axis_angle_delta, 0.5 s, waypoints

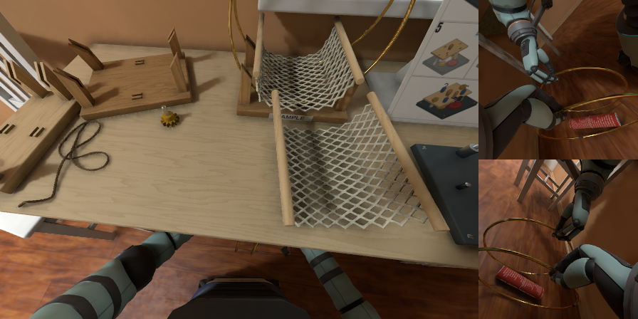R 443 -129 292, 0 0 -100, 68 73 0, 0, tips 11 40 102, 17 43 105, 3 41 105. L 474 -22 292, 0 0 -100, -2 100 0, 0, tips 11 -41 102, 17 -43 105, 3 -43 105. Base. Head 0 32. Camera 324 0 1063, 49 0 -87, 0 -100 0

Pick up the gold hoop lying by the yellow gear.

right position: -0.3 -0.6 -1.2; thumb: 0.3 1.0 -0.5; index: -0.1 -0.9 -0.4; middle: 0.0 -0.4 -0.2
left position: 0.2 0.5 -1.2; rotation: 0.05 0.11 0.99 0.5; thumb: 0.3 -1.0 -0.5; index: 0.0 0.8 -0.4; middle: 0.0 0.4 -0.2
base: 0.0 0.0 0.0
head: 0.1 0.1
